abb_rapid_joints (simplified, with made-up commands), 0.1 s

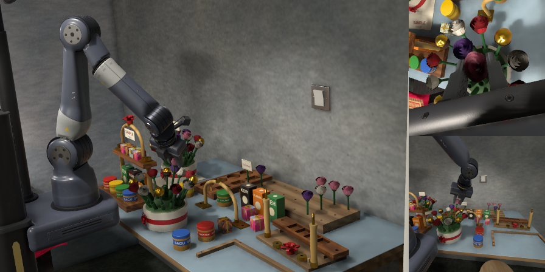R joints 50 18 117 48 58 81, 356 -136 1051, 46 42 -78, 37 -89 -26, 27. Torso joints 575. Base. Camera -514 -1550 1557, 56 79 -25, 81 -59 -7
MoveAbsJ [50.0,18.2,117.2,48.0,57.6,81.0], v10, fine, tool0;
g_MoveTo 27.5;
Set_torso [574.7];
Set_base [0.0,0.0,0.0];

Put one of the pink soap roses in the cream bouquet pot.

MoveAbsJ [49.7,18.4,117.7,48.2,56.5,80.5], v20, fine, tool0;
g_MoveTo 22.2;
Set_base [0.1,0.0,0.0];
